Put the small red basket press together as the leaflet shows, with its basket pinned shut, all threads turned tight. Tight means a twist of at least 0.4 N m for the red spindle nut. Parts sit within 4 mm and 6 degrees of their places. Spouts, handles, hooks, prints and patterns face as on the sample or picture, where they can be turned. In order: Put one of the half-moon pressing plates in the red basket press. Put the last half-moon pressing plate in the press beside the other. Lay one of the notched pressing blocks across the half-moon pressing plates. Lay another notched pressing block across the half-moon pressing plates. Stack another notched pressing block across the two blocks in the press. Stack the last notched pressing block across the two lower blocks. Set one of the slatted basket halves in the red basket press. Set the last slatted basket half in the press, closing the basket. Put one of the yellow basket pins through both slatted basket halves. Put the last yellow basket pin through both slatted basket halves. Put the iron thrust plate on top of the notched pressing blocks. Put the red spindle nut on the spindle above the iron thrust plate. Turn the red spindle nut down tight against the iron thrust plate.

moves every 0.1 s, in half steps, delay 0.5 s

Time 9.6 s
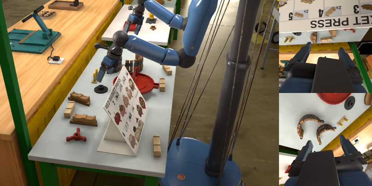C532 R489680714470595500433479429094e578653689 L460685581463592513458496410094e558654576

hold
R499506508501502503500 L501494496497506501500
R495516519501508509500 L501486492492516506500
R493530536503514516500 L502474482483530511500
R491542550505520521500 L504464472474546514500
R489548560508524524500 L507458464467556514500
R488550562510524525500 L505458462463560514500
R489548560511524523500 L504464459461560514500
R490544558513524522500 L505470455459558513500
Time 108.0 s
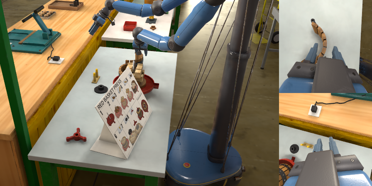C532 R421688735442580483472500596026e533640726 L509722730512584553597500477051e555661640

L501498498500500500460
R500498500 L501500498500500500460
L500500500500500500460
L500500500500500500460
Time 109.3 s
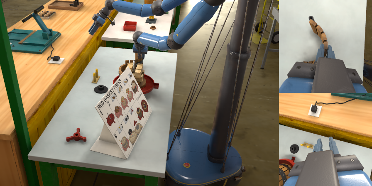C532 R421688735442580483472500596026e533640726 L510728732512584553597500477013e554660642

L514432473503496503500
L524426458504494501500
L530424447506494502500
L532422441506494502500
L532422439506492502500
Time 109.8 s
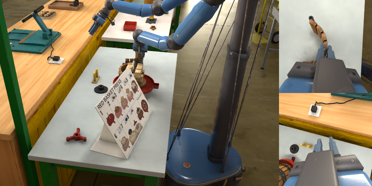C532 R421688735443580483472500596026e533640726 L510723731512584553597500478013e555660641

L532422439505492504500
L532424439505492504500
L534426436506492502500
L533430431506490502500
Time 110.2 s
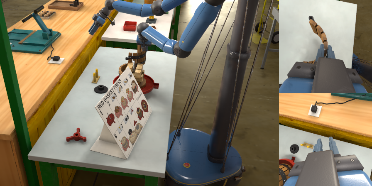C532 R421688735442580483472500596026e533639726 L515708721508583555598502482013e563667632

L533440425504488501500
L532452418502486501500
L527472408502482501500
L521490401500480500500
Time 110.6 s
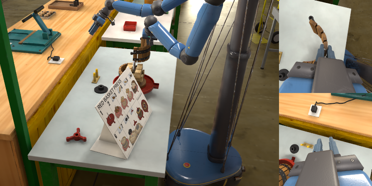C532 R421688735442580483472500596026e533639726 L522691708503581558599504489013e571672621

L513500398499480497500
L505508398497484497500
L495524401495488496500
L486540410492494497500
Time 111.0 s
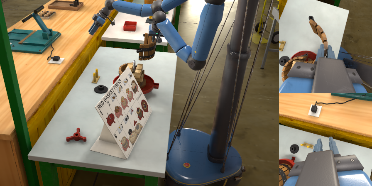C532 R421688735442580483472500596026e533639726 L529680691496580560600505500013e580675611

L477562439494506498500
L470580466494514498500
L472584484496514499500
L477576492498512499500
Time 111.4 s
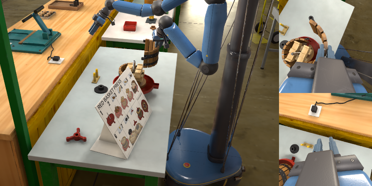C532 R421688735442580483472500596026e533640726 L531681668490581558599503513013e594676600

L489566496498508499500
L495556496
L501540498
L501526498499500502500
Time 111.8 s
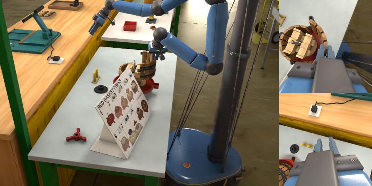C532 R421688735442580483472500596026e533640726 L526696657495583555600501508013e600675599

hold
L500500500
hold
hold
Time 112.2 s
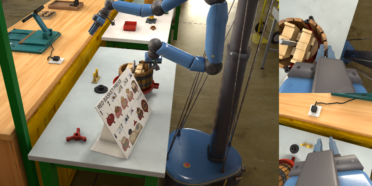C532 R421688735443580483472500596026e533640726 L524710656499584555600500503013e599675600

hold
hold
hold
hold
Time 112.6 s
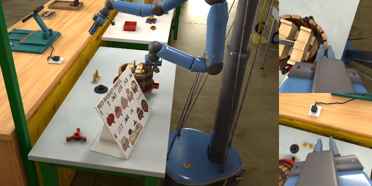C532 R421688735442580483472500596026e533640726 L524713656499584555600500503013e600675600

hold
L500502500
L498506499
L497504501
L496500501
L489498500
L485498501
L482498502
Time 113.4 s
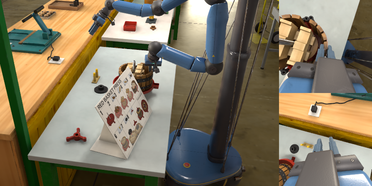C532 R421688735442580483472500596026e533640726 L524713656499584555600500503013e600675600

L482498502
L485498501
L491498501
L496498501
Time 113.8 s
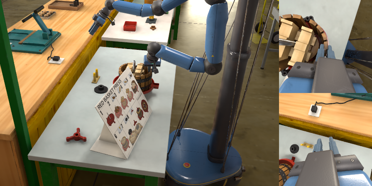C532 R421688735442580483472500596026e533640726 L522714656499584555600500503013e599675600

L498498499501500503500
L500498500
hold
L500500500500500500513
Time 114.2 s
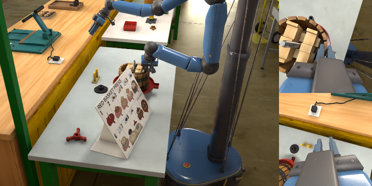C532 R421688735442580483472500596026e533640726 L518714657499584555600500503013e595676601

L500500500
hold
hold
hold
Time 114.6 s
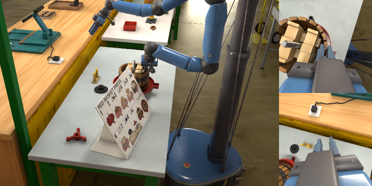C532 R421688735442580483472500596026e533640726 L518714657498584555600500503013e595676601

hold
hold
hold
R511504498 L501484496
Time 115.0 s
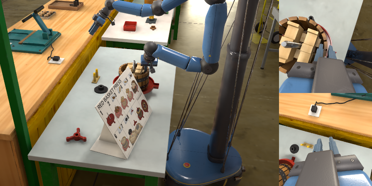C532 R421688735442580483472500596026e533640726 L518714657498584555600500503025e594676601

R525512496 L501466490
R548522492 L499450485
R565528489 L495440479500498500500
R577534487 L472436466502486501500
R579536488 L443438456503472499500
R568532488 L429438449503466499500
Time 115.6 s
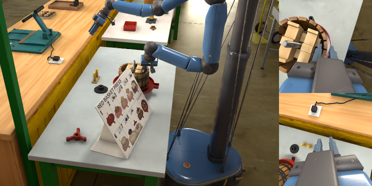C532 R422688735442580483472500596026e534641726 L518713657498584555600500503026e595676601

R552526491 L425438448504464501500
R534518493 L423440447504462501500
R523512495 L423444447502462501500
L422450444502464501500
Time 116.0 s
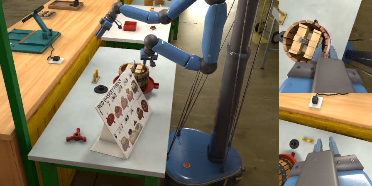C532 R435694733442580484472500596026e547654724 L515700651495583555600501507026e592676602

L422456444504464501500
L427466448503466503500
L436476454501472503500
L455488465502480501500
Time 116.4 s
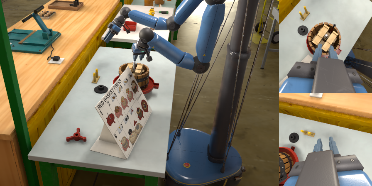C532 R447700731442580483472500596026e558663721 L499687640480582554594500534026e582676604

L473494480502488501500
L488498492499494502500
L497498497
hold
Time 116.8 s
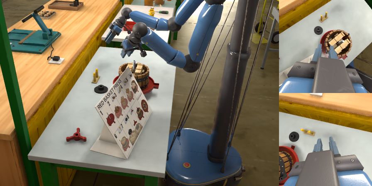C532 R449701731442580483472500596026e560663721 L483677628466580549582500558026e569674602

hold
hold
B504503500
B511508500
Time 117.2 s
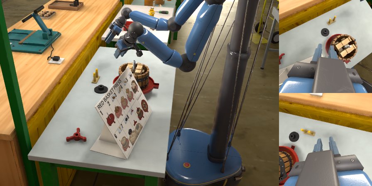C532 R449701731442580483472500596026e559663721 L475675623460580546575500566026e565673601

B519514500
B524518500
B528521499
B529521499
L500500500 B527520500
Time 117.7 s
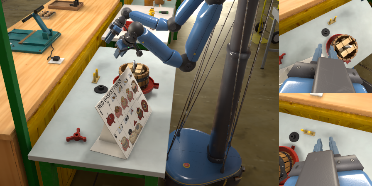C532 R448700730442580483472500596026e559663721 L475675622460580545575500566026e565673601

B523517500
B517512500
B510507500
hold
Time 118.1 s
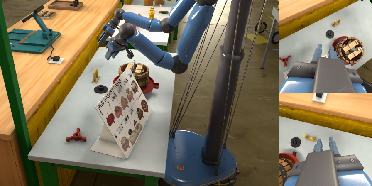C532 R435701724442580483472500596026e548663715 L462675616460580545575500566026e554673595

hold
hold
hold
hold
